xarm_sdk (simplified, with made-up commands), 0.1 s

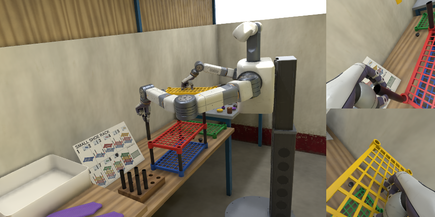R 551 -450 352, 0 1 -100, 100 2 0, 34, tips 15 11 124, 15 75 125, 6 45 63, -10 43 56, -22 42 51. L 649 171 342, 0 0 -100, -71 70 0, 14, tips 15 -31 124, 24 -59 125, 7 -60 125, -10 -42 56, -22 -42 51. Base. Camera 50 1474 848, 33 -89 -30, -94 -32 -10
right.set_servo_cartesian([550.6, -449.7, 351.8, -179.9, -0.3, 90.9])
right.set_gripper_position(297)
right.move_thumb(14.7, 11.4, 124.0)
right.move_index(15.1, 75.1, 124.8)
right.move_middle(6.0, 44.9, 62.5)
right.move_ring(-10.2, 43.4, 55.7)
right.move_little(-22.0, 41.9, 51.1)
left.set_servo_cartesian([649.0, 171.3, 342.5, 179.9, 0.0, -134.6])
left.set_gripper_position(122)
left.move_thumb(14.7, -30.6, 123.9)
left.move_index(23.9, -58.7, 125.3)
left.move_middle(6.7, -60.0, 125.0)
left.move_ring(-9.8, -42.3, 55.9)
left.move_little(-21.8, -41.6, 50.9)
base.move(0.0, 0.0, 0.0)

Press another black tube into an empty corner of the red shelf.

right.set_servo_cartesian([550.1, -449.4, 352.7, -179.9, -0.3, 90.9])
right.set_gripper_position(163)
right.move_thumb(15.2, 28.6, 122.1)
right.move_index(17.0, 59.1, 122.7)
right.move_middle(6.1, 44.9, 62.4)
right.move_ring(-10.3, 43.7, 55.4)
right.move_little(-21.4, 41.3, 51.3)
left.set_servo_cartesian([647.1, 167.2, 342.3, 180.0, -0.2, -135.8])
left.set_gripper_position(0)
left.move_thumb(16.8, -50.3, 117.5)
left.move_index(21.7, -48.0, 121.4)
left.move_middle(6.0, -50.1, 120.8)
left.move_ring(-9.9, -42.5, 55.8)
left.move_little(-21.5, -41.6, 50.9)
